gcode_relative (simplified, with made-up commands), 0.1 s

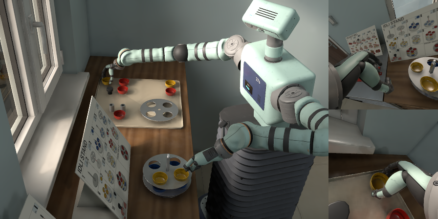R 619 -626 31, 29 12 -95, 39 -92 0, 52, tips 13 7 105, 18 71 105, 4 72 105. L 469 312 233, 12 -35 -93, -97 -24 -4, 26, tips 14 -13 91, 13 -66 91, 5 -36 62. Base. Camera 841 1094 1070, -25 -77 -58, -96 28 5

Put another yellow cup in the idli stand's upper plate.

T1 G91 G1 X0.0 Y0.0 Z0.0 A0.0 B0.0 C0.0 S35.5
T2 G91 G1 X0.0 Y0.0 Z0.0 A0.0 B0.0 C0.0 S26.4
